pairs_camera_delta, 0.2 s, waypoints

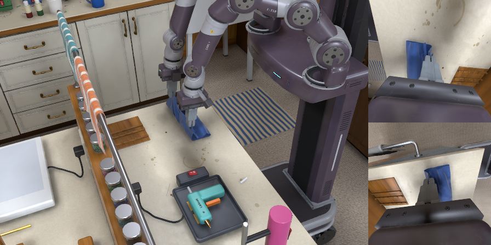R -48 -113 1549, -6 79 61, 92 -19 33, 2. L 22 -3 1415, -5 79 61, -92 19 -33, 2. Base. Camera 1780, -4 -76 -64

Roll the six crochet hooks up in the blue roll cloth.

R: position x=+4 y=+0 z=+2 grip=+1 | L: position x=+4 y=+0 z=+1 rotation rx=+0.0 ry=-0.1 rz=+0.2 grip=+1 | base forward=+0 left=+0 turn_left=+0.0
